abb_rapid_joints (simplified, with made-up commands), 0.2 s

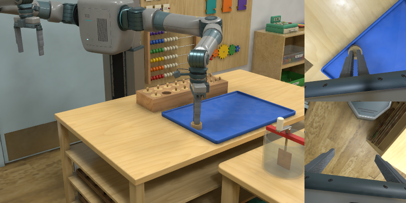R joints 104 32 -85 114 -74 97 -96, 511 -109 1017, 0 0 -100, 0 100 0, 128. L joints 82 87 -93 80 -89 79 -65, 451 745 806, 0 0 -100, -85 -53 0, 10. Torso joints 621. Base. Camera 1788 1304 1432, -81 -47 -35, -49 87 -1
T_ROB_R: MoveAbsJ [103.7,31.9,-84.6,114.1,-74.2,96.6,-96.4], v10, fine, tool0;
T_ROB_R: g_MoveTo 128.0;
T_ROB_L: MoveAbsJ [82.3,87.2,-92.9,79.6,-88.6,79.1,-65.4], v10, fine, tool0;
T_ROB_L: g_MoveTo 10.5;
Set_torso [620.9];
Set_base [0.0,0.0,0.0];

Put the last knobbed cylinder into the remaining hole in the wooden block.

T_ROB_R: MoveAbsJ [103.7,32.0,-84.6,114.1,-74.1,96.6,-96.4], v10, fine, tool0;
T_ROB_L: MoveAbsJ [83.9,87.7,-91.2,80.3,-89.2,82.3,-65.3], v80, fine, tool0;
T_ROB_L: g_MoveTo 0.0;
